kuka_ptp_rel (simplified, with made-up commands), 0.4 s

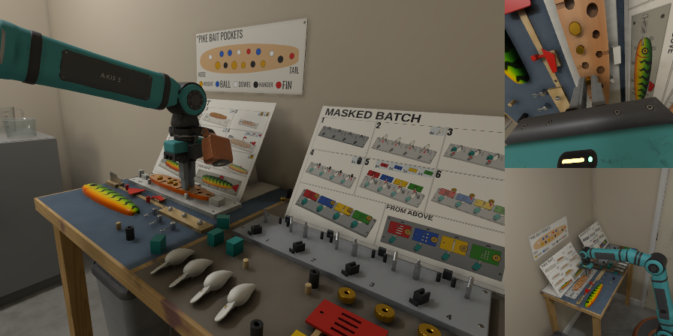R joints 51 12 91 0 77 86, 515 -554 49, 0 0 -100, 69 -72 0, 10. Base. Camera -267 -637 300, 96 -11 -26, -11 -99 3

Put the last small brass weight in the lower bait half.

PTP_REL {A1 0.01, A2 0.03, A3 0.22, A4 0.00, A5 -0.20, A6 0.24}
GRIP(0.4)
